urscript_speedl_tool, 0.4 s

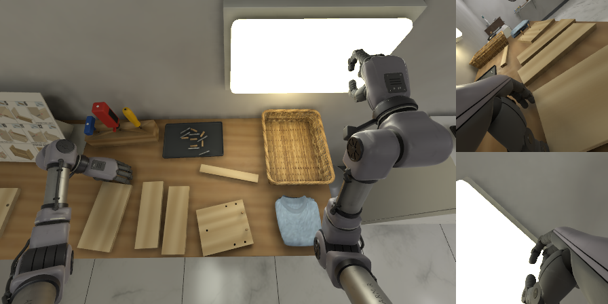R 294 358 362, 3 67 74, -9 -73 67, 8, tips 16 30 108, 22 62 109, 5 43 74, -11 40 66, -27 38 59. L -439 767 221, 0 100 0, -100 0 2, 70, tips 15 -4 125, 24 -89 125, 5 -89 125, -15 -89 122, -36 -87 110. Base. Head 0 66. Camera 1565, 0 91 41, 100 0 0

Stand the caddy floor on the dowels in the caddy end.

speedl(in_tool([0.000, 0.000, 0.000, 0.00, 0.00, 0.00]), a=5) # right
rq_move(234) # right
set_thumb([0.000, 0.000, 0.000]) # right
set_index([0.000, 0.000, 0.000]) # right
set_middle([0.000, 0.000, 0.000]) # right
set_ring([0.000, 0.000, 0.000]) # right
set_little([0.000, 0.000, 0.000]) # right
speedl(in_tool([0.159, 0.014, -0.002, 0.00, 0.00, 0.00]), a=5) # left
rq_move(69) # left
set_thumb([0.001, 0.000, -0.003]) # left
set_index([0.000, 0.000, 0.000]) # left
set_middle([0.000, 0.000, 0.000]) # left
set_ring([0.000, 0.000, 0.000]) # left
set_little([0.000, 0.000, 0.000]) # left
set_base([0.000, 0.000, 0.000])
set_head([0.00, 0.00])
